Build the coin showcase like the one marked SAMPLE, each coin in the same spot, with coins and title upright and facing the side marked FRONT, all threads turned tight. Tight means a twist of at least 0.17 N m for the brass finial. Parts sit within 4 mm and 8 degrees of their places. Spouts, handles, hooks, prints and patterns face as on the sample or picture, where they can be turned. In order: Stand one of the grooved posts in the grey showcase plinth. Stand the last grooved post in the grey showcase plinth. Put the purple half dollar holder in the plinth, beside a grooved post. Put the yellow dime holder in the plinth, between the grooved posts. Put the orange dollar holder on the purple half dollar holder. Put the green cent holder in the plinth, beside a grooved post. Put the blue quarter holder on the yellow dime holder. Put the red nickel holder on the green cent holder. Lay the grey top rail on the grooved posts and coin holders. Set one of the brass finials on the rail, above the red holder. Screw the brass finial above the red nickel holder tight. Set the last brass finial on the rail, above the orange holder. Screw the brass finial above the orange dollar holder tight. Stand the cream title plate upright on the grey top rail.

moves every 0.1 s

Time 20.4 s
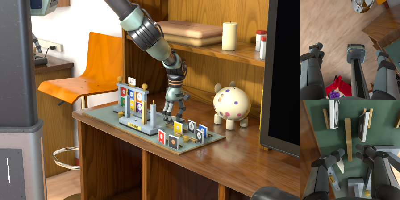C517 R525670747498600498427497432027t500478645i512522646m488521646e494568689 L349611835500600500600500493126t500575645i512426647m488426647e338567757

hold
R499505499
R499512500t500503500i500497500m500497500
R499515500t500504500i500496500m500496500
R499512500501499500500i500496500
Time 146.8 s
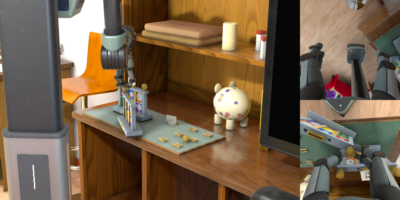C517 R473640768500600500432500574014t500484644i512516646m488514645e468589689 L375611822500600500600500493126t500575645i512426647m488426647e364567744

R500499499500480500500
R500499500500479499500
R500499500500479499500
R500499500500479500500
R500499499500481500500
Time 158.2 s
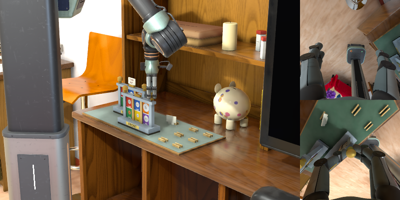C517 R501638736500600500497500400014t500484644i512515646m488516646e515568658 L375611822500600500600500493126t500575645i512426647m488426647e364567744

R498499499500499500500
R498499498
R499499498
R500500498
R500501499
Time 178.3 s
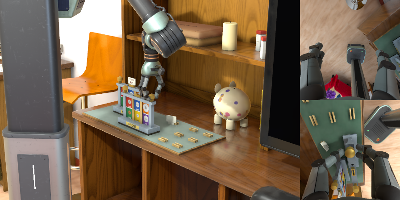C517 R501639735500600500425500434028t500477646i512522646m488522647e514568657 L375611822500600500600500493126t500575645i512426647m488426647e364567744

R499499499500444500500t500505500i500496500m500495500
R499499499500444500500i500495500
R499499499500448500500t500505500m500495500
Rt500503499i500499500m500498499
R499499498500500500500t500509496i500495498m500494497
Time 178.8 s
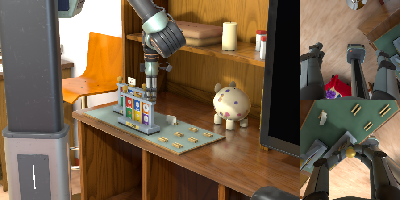C517 R501640735500600500499500400020t500481646i512518646m488517647e514568658 L375611822500600500600500493126t500575645i512426647m488426647e364567744

R499499498500529499500t500509496i500495498
R499500498500548499500
R499500498501557500500t500512495i500494497m500492497
R499500498501558500500t500516493i500490496m500489496
R499500498500559500500t500518492i500489496m500487496
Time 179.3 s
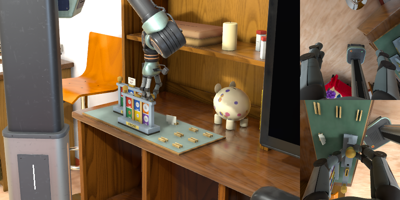C517 R501640735500600500430500428016t500483645i512516645m488516645e514568657 L375611822500600500600500493126t500575645i512426647m488426647e364567744

R499500498500560500500t500520491i500488496m500486495
R498499498500559500500t500521491i500487496m500485495
R498499498500558500500t500520491
R498500499500558500500
R498500499501559500500t500518492i500488496m500487495
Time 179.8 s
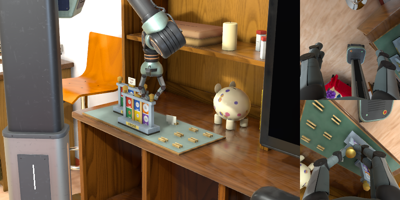C517 R501640735500600500403500525015t500483645i512515645m488515646e513568657 L375611822500600500600500493126t500575645i512426647m488426647e364567744

R498499499501560500500i500489496
R498499499500558500500t500517493i500490496m500488496
R499500499500559500500t500516493
R499499499500559500500i500491496m500489496
R499499499501559500500t500515494i500491497
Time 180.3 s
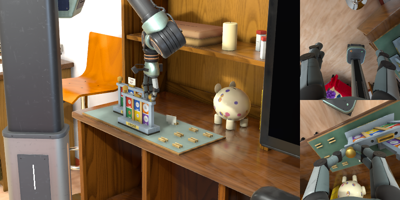C517 R501640734500600500472500596015t500483645i512515645m488516646e514568657 L375611822500600500600500493126t500575645i512426647m488426647e364567744

R499500500500560500500
R499499500500559500500
R499499500500558500500
R499500500500558499500
R499499500500559499500
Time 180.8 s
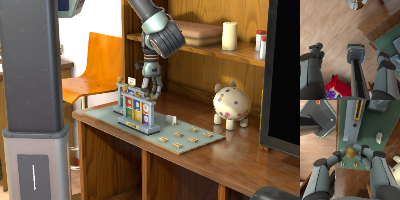C517 R501640735500600500568500573016t500483645i512515645m488515646e513569657 L375611822500600500600500493126t500575645i512426647m488426647e364567744

R499499500501560500500m500490496
R500499500501560500500i500491497
R500499499500559500500t500514494
R500499499500559500500
R500499499500559500500
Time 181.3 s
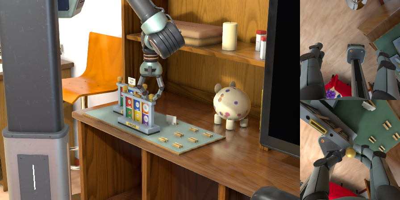C517 R501640735500600500597500477016t500483645i512515645m488516646e513569657 L375611822500600500600500493126t500575645i512426647m488426647e364567744

R500499499500559500500t500511496i500493498m500492498
R500499499500559500500t500504499i500498499m500497499
R500499499500555500500t500499500i500501500m500501500
R500500499500535500500t500498500i500502500m500502500
R499500499500515500500t500497500i500503500m500503500
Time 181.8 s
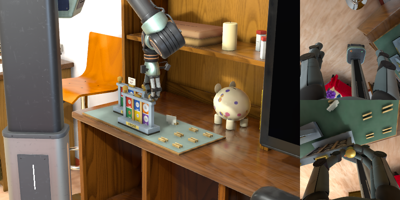C517 R501640735500600500541500409019t500481645i512517646m488517646e513569657 L375611822500600500600500493126t500575645i512426647m488426647e364567744

Ri500503500
R499499499m500502500
R499499499500496500500t500499500i500502500m500502500
R499498498500476500500t500499500i500502501m500502500
R499498498500455500500t500498500i500502501m500502500
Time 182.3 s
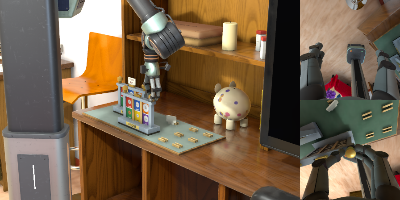C517 R501640735500600500549500413025t500479645i512520646m488520646e513569657 L375611822500600500600500493126t500575645i512426647m488426647e364567744

R499498498500443500500
R499498498501442500500i500501500
R499498498501441500500i500501500
R499498499500441500500
R499499499500440499500
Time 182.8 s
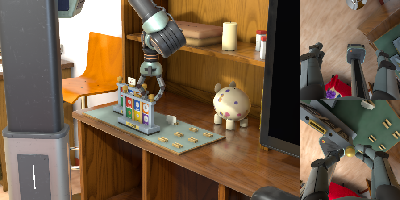C517 R501640734500600500600500495028t500477645i512522646m488521646e514568657 L375611822500600500600500493126t500575645i512426647m488426647e364567744

R499499499500440500500
R499499499500441500500
R500499499500441500500
R500499499500442500500
R499499498500441500500
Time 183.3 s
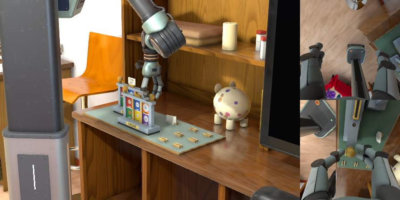C517 R501640734500600500554500584028t500477645i512522646m488521646e514568657 L375611822500600500600500493126t500575645i512426647m488426647e364567744

R499499499500442500500
R500499499500441500500t500504500i500496500m500497500
R500499499500442500500t500508500i500493500m500494500
R500499499500445500500t500507498i500494499m500495499
R499499499500466500500t500502500i500498500m500499500
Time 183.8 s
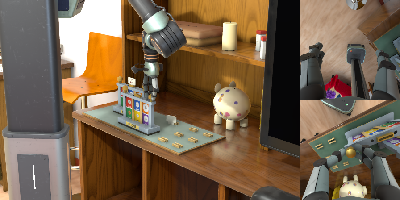C517 R501640734500600500457500590019t500482645i512517647m488518646e514568657 L375611822500600500600500493126t500575645i512426647m488426647e364567744

Rt500503499i500498499m500499500
R499499500500501500500t500515494i500489496m500489496
R499500499500504500500t500526487i500480492m500481492
R499500499500504500500t500530484i500477490m500477490
R499500499501504499500
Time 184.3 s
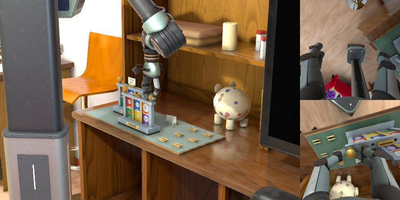C517 R501640734500600500450500587015t500484644i512515646m488516645e514568657 L375611822500600500600500493126t500575645i512426647m488426647e364567744

R499501500500504499500t500526487i500481492m500480492
R499501500500507500500t500521490i500484494m500484494
R499501500500524500500t500524488i500482493m500482493
R499502500500542500500t500527485i500480491m500479491
R499503500500552500500t500528485i500479491m500478491
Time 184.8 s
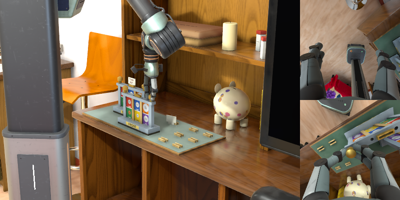C517 R501640734500600500481500598015t500484644i512515646m488516645e513568657 L375611822500600500600500493126t500575645i512426647m488426647e364567744

R499503499500551500500
R500503499500534500500
hold
R500503499500503500500
hold
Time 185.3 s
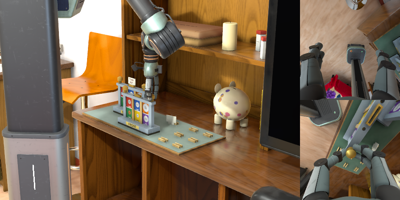C517 R501640734500600500529500596014t500484644i512515645m488516645e513569657 L375611822500600500600500493126t500575645i512426647m488426647e364567744

R500503499500503500500
R500503499500516500500
R500504499500528500500
R500504499500523500500
hold
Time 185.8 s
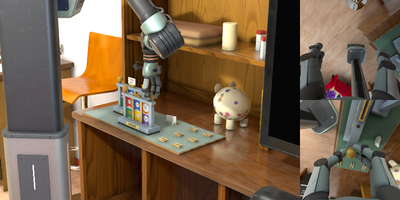C517 R500640734500600500553499585014t500484644i512515645m488516645e513569657 L375611822500600500600500493126t500575645i512426647m488426647e364567744

hold
hold
R501504499500509500500
R500504499500515500500
R500504499499513500500
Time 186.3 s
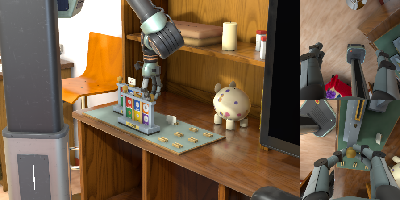C517 R500640734501600501562499579014t500485644i512515645m488516645e513569657 L375611822500600500600500493126t500575645i512426647m488426647e364567744

hold
R501504499
hold
R501504499500503500500
R501504499500516500500
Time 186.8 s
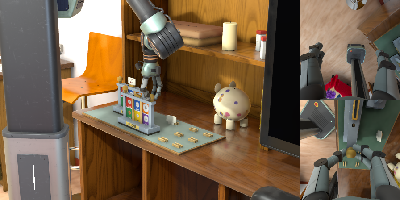C517 R500640735501600500568499574014t500485644i512514645m488516645e512569657 L375611822500600500600500493126t500575645i512426647m488426647e364567744

R501504499500528500500
R501504499500523500500
R501504498500512500500
hold
hold
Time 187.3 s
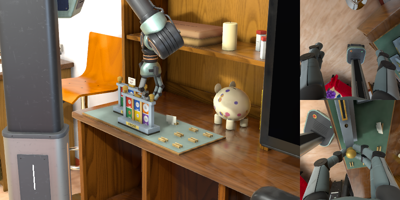C517 R500640735501600501583499555014t500485644i512514645m488516645e512569657 L375611822500600500600500493126t500575645i512426647m488426647e364567744

R501504498499509501500
R501504498499515501500
R501504498500513500500
R501504498500507500500
hold
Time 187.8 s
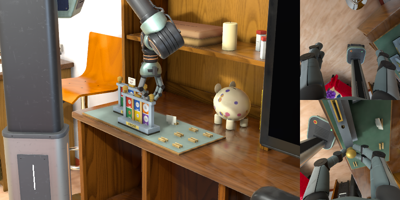C517 R500640735500600501590499543014t500485644i512514645m488516645e513569657 L375611822500600500600500493126t500575645i512426647m488426647e364567744

Rm500477490
Rt500521490i500485494m500482493
R500502498t500507497i500495498m500494498
R499499499t500499500i500501500m500501500
Rt500498500i500502500m500502500
R500499498t500497500i500503500m500503500
Rt500497500i500505500m500503500
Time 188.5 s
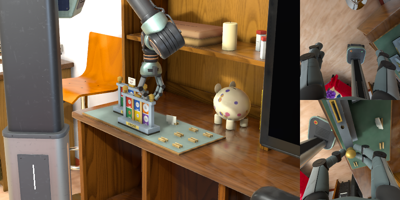C517 R500640735500600500591500542021t500481645i512517646m488520646e513569657 L375611822500600500600500493126t500575645i512426647m488426647e364567744

Rt500497500m500503500
Ri500503500m500501500
Rt500498500i500503500m500501500
Rt500498501i500503501
R499494499t500498501m500502501
R499487499t500498501i500502501
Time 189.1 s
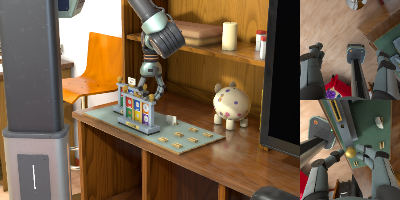C517 R500639735500600500591500542028t500477645i512522646m488522646e514568657 L375611822500600500600500493126t500575645i512426647m488426647e364567744

R499480499
R500476500t500504500i500496500m500496500
R504482507500497500500t500504499i500497499m500497499
R508490516501493500500t500514495i500490497m500490497
R512502523501489500500t500503499i500498499m500498499
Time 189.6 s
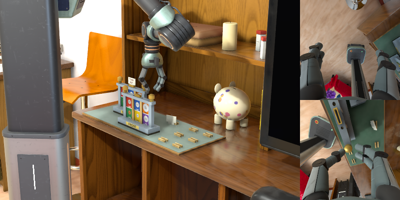C517 R502631738500600501589500546020t500482644i512519646m488519646e521563661 L375611822500600500600500493126t500575645i512426647m488426647e364567744

R516512526502487499500t500511496i500491498m500491498
R519523527502485499500t500495503i500502502m500502502
R521531526502483498500t500504500i500497500m500497500
R522537523502483498500t500493503i500504502m500504502
R521539521502483497500
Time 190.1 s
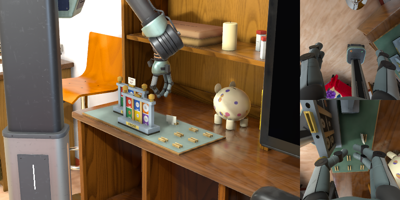C517 R512644752501600503573497568012t500486644i512515646m488515646e512574671 L375611822500600500600500493126t500575645i512426647m488426647e364567744

R520540519503484497500
R518537516502485497500
R515532512502487497500
R512525508502490497500
R506514503501495497500
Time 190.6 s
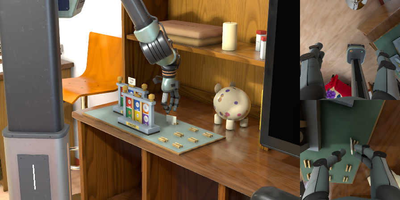C517 R522662760504600507554492584020t500481646i512518647m488518647e504579681 L375611822500600500600500493126t500575645i512426647m488426647e364567744

hold
hold
R500498499
R500500500
R500506500
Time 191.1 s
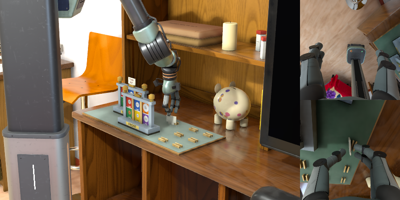C517 R522664760505600507553491584020t500481646i512518647m488518647e503580682 L375611822500600500600500493126t500575645i512426647m488426647e364567744

R499513499501501501500t500504500i500496500m500496500
R499516499t500505500i500495500m500495500
R499514499t500505500i500495500m500495500
R499507499t500505500i500495500m500495500
Rt500505500i500495500m500495500
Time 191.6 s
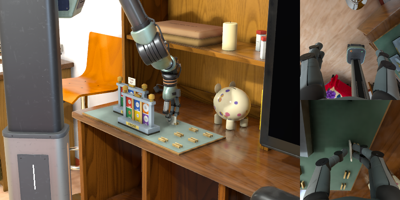C517 R522671760504600508554491584010t500486646i512513647m488513647e501581685 L375611822500600500600500493126t500575645i512426647m488426647e364567744

Rt500505500i500495500m500495500
R500499499t500505500i500494500m500494500
Rt500505500i500494500m500494500
Rt500506497i500495498m500495498
Rt500517490i500487493m500487493
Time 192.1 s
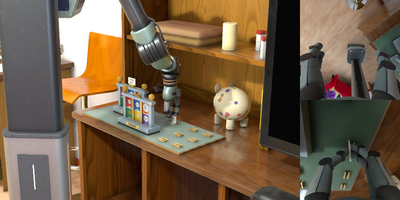C517 R522671761504600508554491584000t500491646i512508648m488508648e501581685 L375611822500600500600500493126t500575645i512426647m488426647e364567744

Rt500527482i500479487m500479487
Rt500529481i500477487m500478487
Rm500477487
hold
R499494499
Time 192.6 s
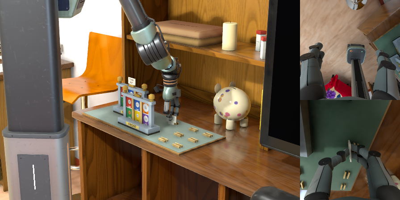C517 R522671760504600508554491584000t500493644i512507646m488507646e501581685 L375611822500600500600500493126t500575645i512426647m488426647e364567744

R499489499
R499481499
R498474498499499500500
R492468497499496500500
R484464497499492501500
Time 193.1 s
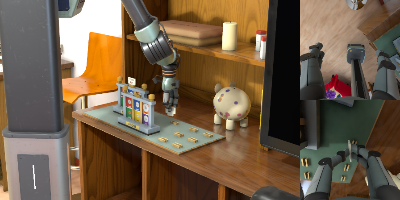C517 R521659760504600507551492586000t500493644i512507646m488507646e505579681 L375611822500600500600500493126t500575645i512426647m488426647e364567744

R476461495498487502500
R472459493498484502500
R467461492497482503500
R464462491497481503500
R463466491497481503500
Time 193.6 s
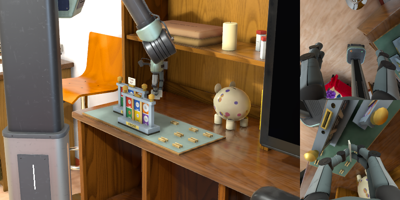C517 R507641757499600504526496596000t500493644i512507646m488507646e507577675 L375611822500600500600500493126t500575645i512426647m488426647e364567744

R463471490497481503500
R465478490496480504500
R467484491496480504500
R472489492496480503500
R479494493497478503500
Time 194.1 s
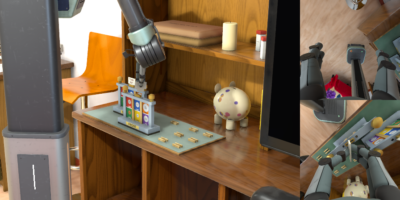C517 R490631752493600497492503600000t500493644i512507646m488507646e498582675 L375611822500600500600500493126t500575645i512426647m488426647e364567744

R488496496499465503500
R496498498502451503500
R500499499504444504500
R500500499505442504500
R499500499505442504500
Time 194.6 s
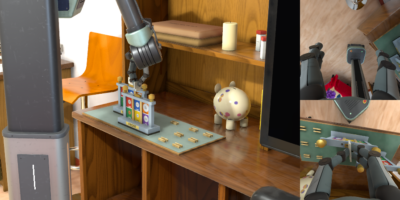C517 R487630751492599494421497562000t500493644i512507646m488507646e496583676 L375611822500600500600500493126t500575645i512426647m488426647e364567744

R499499499505442503500
R499499499505442503500
R499499499505441504500
R499499499504442504500
R500500499504445503500
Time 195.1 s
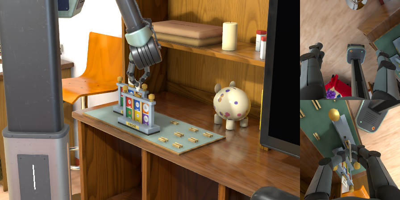C517 R487630751492599493412490455000t500493644i512507646m488507646e495583676 L375611822500600500600500493126t500575645i512426647m488426647e364567744

R500504499503464502500
R499508499
R499506499
hold
hold
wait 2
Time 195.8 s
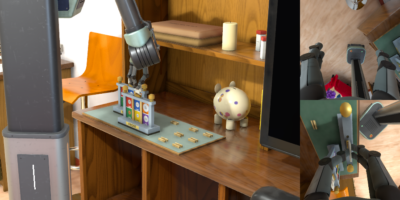C517 R487633751492599493423490437000t500493644i512507646m488507646e494584676 L375611822500600500600500493126t500575645i512426647m488426647e364567744

hold
R500499499
hold
R500499499t500527483i500476487
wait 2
R499501499
R499502500
R499503500
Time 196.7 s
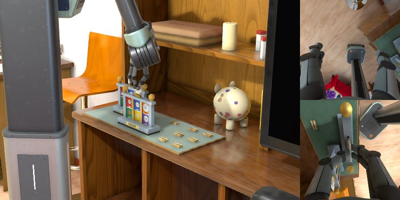C517 R487633752492599493423489437000t500493644i512507646m488507646e494584676 L375611822500600500600500493126t500575645i512426647m488426647e364567744

R499503500
R499503499
R499502499
R500501499
R500501499
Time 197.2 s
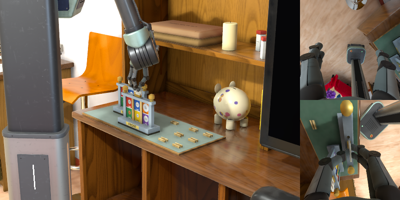C517 R487635752492599493423490437000t500493644i512507646m488507646e493584676 L375611822500600500600500493126t500575645i512426647m488426647e364567744

hold
hold
hold
R499501499t500522487i500480489m500481490
R499502499t500517492i500485493m500485493
R499502499t500513494i500488494m500489495
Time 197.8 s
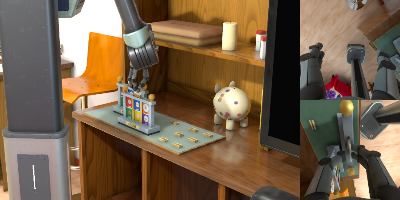C517 R487636752492599493423490437000t500492645i512507646m488507646e493584676 L375611822500600500600500493126t500575645i512426647m488426647e364567744

R499502499t500510496i500490496m500491496
Rt500509496i500492496m500492496
Rt500507497i500493497m500493497
R500500499
Rt500506498m500494498
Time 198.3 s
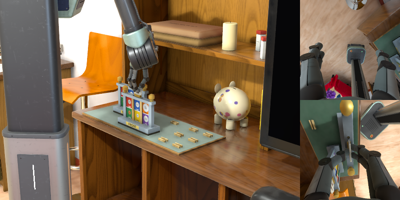C517 R487636752492599493423490437000t500491645i512508646m488508646e493584676 L375611822500600500600500493126t500575645i512426647m488426647e364567744

Rt500504498i500495498m500496498
Rt500502499i500498499m500498499
Rt500499500i500501500m500501500
Rt500498500i500502500m500502500
Rt500497500i500503500m500503500
Rt500496500i500504500m500504500
Rt500494500i500506500m500506500
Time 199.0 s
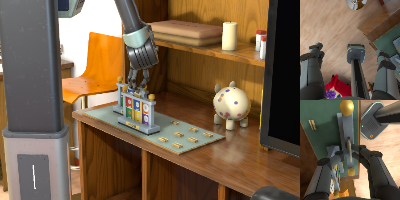C517 R487637752492599493423490437006t500488645i512511647m488511647e493584676 L375611822500600500600500493126t500575645i512426647m488426647e364567744

hold
hold
hold
hold
hold
